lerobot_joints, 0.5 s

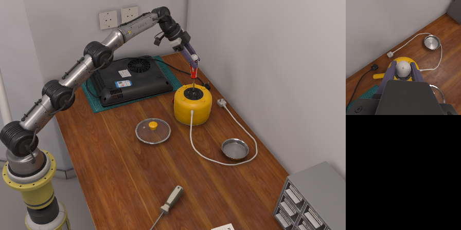R joints -20 62 -5 30 -31 72 67, 703 136 1037, 50 -34 -80, -65 -76 -9, 33. Camera 56 -957 1934, 33 65 -69, 90 -42 3
{"j1.pos": -20.4, "j2.pos": 61.7, "j3.pos": -4.6, "j4.pos": 29.9, "j5.pos": -30.9, "j6.pos": 71.9, "j7.pos": 66.8, "grip.pos": 41}

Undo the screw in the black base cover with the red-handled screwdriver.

{"j1.pos": -17.8, "j2.pos": 50.4, "j3.pos": 1.2, "j4.pos": 45.4, "j5.pos": -26.1, "j6.pos": 54.7, "j7.pos": 53.4, "grip.pos": 0}
